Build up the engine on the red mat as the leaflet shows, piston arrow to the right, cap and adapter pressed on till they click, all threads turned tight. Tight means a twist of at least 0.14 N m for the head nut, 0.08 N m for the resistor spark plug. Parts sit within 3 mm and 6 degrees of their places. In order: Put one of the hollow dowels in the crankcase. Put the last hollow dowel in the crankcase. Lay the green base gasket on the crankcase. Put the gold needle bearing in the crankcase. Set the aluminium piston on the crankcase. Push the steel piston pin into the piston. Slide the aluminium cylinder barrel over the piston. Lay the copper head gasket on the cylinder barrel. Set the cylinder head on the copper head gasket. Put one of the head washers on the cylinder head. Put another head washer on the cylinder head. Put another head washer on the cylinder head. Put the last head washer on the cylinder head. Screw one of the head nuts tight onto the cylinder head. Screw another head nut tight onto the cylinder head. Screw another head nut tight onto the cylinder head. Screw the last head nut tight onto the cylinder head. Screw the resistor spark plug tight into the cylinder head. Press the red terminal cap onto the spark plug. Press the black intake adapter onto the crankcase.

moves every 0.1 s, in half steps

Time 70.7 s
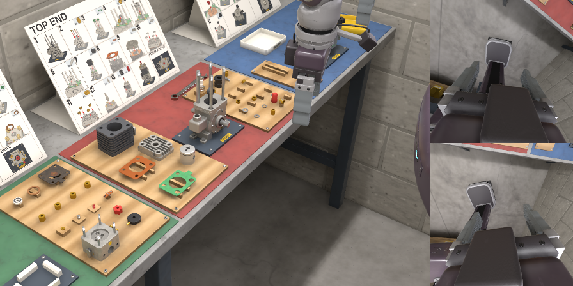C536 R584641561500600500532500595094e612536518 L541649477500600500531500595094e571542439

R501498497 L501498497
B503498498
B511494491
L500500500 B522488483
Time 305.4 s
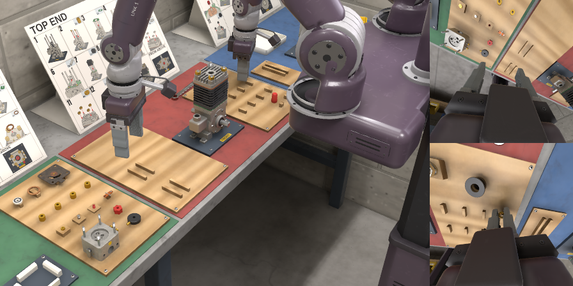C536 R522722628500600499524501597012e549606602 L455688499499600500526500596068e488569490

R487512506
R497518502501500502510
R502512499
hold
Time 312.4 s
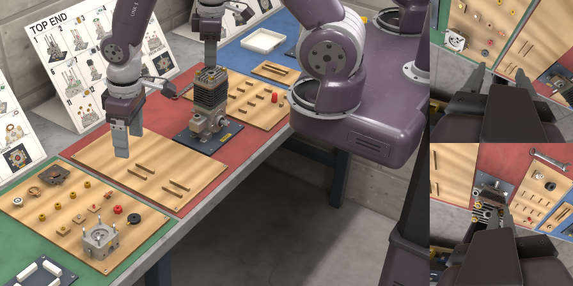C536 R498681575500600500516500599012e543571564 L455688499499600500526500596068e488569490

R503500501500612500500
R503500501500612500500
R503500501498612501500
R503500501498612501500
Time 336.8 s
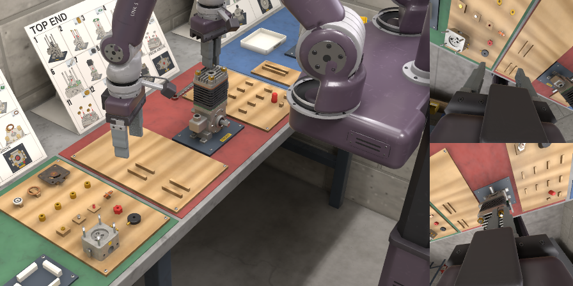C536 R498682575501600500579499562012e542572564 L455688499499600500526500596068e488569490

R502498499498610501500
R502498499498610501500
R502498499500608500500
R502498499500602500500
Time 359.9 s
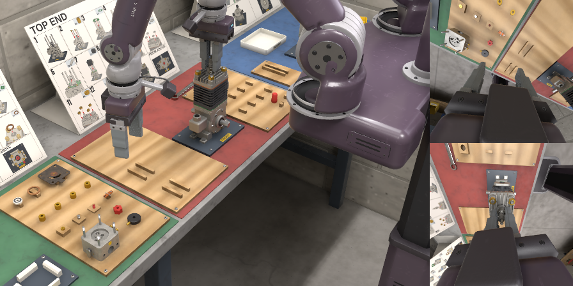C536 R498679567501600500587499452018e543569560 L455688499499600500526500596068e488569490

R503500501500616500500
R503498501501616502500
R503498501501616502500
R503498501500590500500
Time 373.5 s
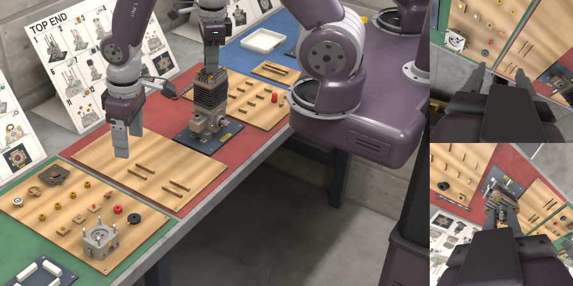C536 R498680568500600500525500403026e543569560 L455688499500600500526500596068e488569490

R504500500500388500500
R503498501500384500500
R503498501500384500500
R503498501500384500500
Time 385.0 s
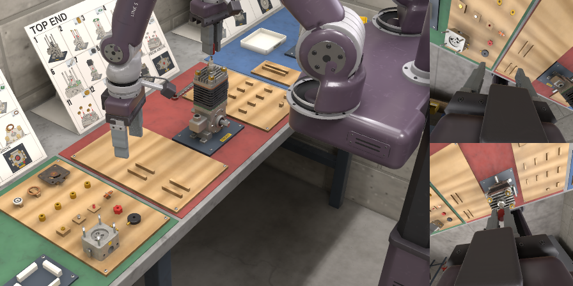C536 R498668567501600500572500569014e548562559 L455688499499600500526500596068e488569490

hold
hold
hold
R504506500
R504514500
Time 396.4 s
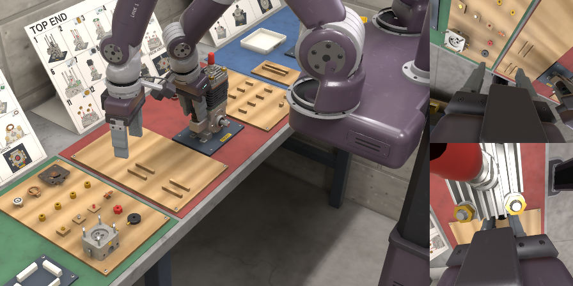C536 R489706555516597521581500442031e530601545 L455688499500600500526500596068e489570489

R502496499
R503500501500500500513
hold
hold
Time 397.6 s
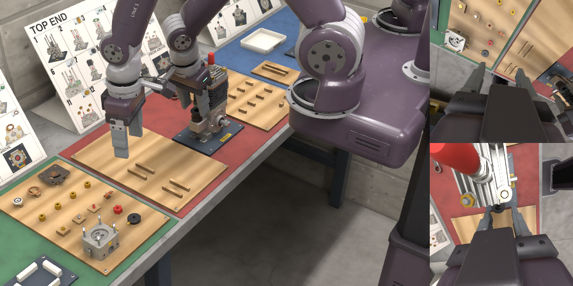C536 R490698551515597521581500442044e531596544 L455688499500600500526500596068e489570489

R547446447493492504500
R568446435488480507500
R578448433479466511500
R579452437471458513500
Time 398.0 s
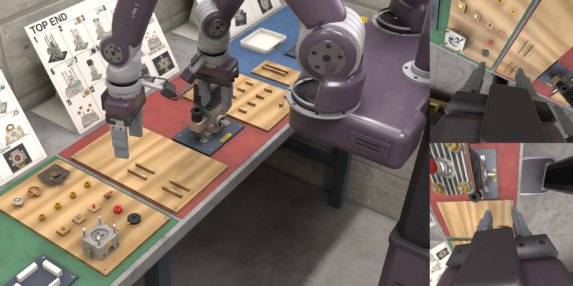C536 R504687538505599511591501458044e542578539 L455688499500600500526500596068e489570489

R562464452473464510500
R542478469482476504500
R521488485491488501500
hold
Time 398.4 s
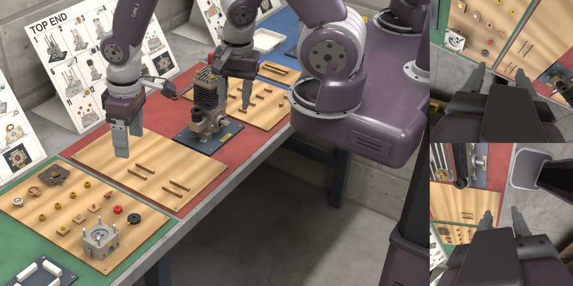C536 R511683532500600501596501472044e551569539 L455688499500600500526500596068e489570489

hold
hold
hold
hold
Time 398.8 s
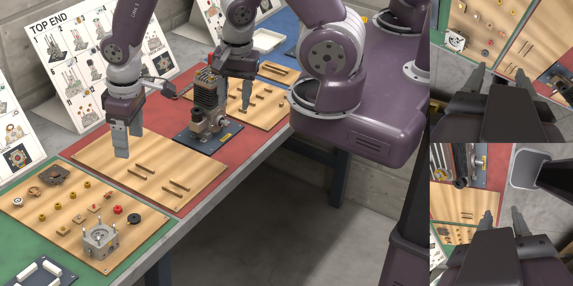C536 R511683532500600501596500472044e551569539 L455688499499600500526500596068e489570489

hold
R504500500
hold
R503498501498498501500
hold
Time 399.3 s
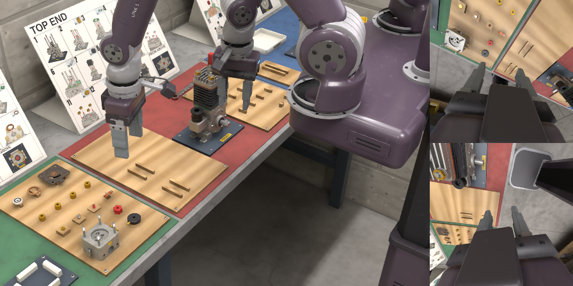C536 R511683532500600500596500473044e551569539 L455688499500600500526500596068e489570489

R503498501500500500500
hold
hold
hold
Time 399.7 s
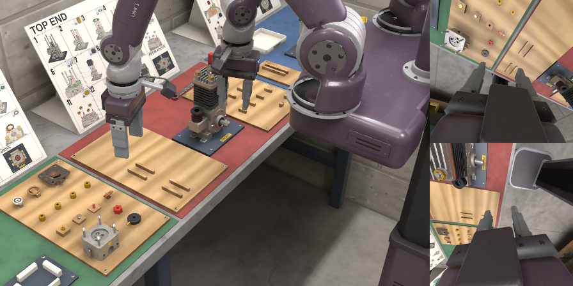C536 R511683532500600500596500473044e551569539 L455688499500600500526500596068e489570489

hold
hold
hold
hold
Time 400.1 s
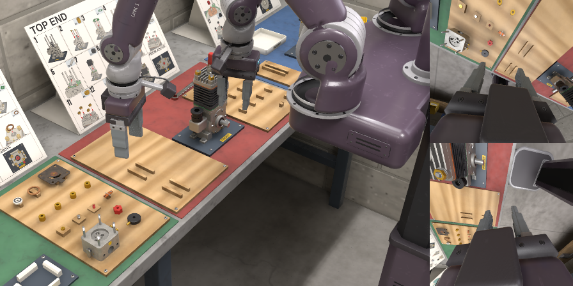C536 R511683532500600500596500473044e551569539 L455688499500600500526500596068e489570489

hold
hold
hold
hold
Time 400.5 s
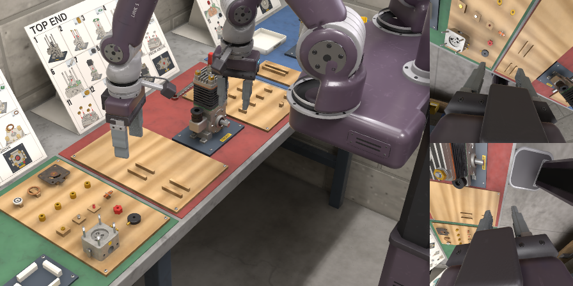C536 R511683532500600500596500473044e551569539 L455688499500600500526500596068e489570489

done
